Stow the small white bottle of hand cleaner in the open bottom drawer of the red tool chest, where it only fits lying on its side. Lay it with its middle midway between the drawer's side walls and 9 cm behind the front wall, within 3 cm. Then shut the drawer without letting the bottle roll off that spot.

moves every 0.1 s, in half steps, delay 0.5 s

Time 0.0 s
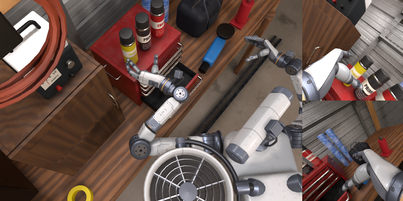C568 R608772422405531510508492599096t515488623i521606624m504606625r487607622l472604602e682803349 L483731384472516594595514526096t515512623i521394624m504394625r487393622l472396602e480754299

hold
R500498500 L500496500
R500488500e500488500 L500488500e500488500
R500476500e500476500 L500478500e500478500
R500466500e500466500 L500466500e500466500
R500458500e500460503 L500456500e501456499
R500452500e500456506 L500452500e503450497
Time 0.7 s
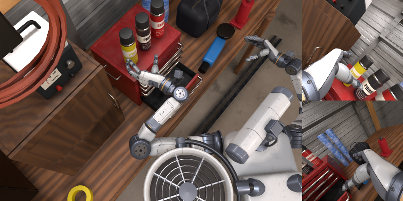C568 R608772422406531510508492599096t515488623i521606624m504606625r487607622l472604602e682803349 L483731384472516594595514526096t515512623i521394624m504394625r487393622l472396602e480753299

R500454500e500458503 L500456500e501454499
R500460500e500460500 L500460500e500460500
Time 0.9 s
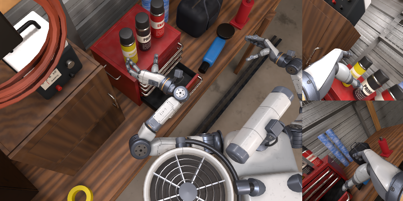C568 R608769422405531510508492599096t515488623i521606624m504606625r487607622l472604602e682800349 L483728384472516594595514526096t515512623i521394624m504394625r487393622l472396602e480751299

R500462500e501462499 L500462500e499462501
R500460500e500460500 L500460500e500460500
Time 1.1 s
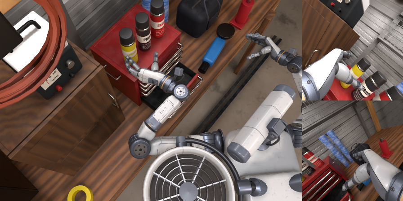C568 R608765422406531510508492599096t515488623i521606624m504606625r487607622l472604602e682796349 L483724384472516594595514526096t515512623i521394624m504394625r487393622l472396602e481746299

R500462500e500460500 L500462500e500462500
R500460500e500460500 L500460500e500460500
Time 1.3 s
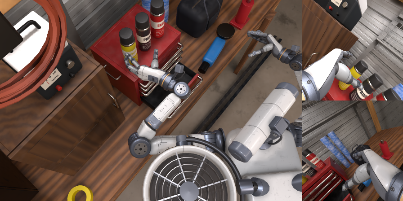C568 R608759422406531510508492599096t515488623i521606624m504606625r487607622l472604602e682791350 L483718384472516594595514526096t515512623i521394624m504394625r487393622l472396602e481741299

R500464500e499462499 L500464500e499464501
R500456500e500458500 L500458500e500458500
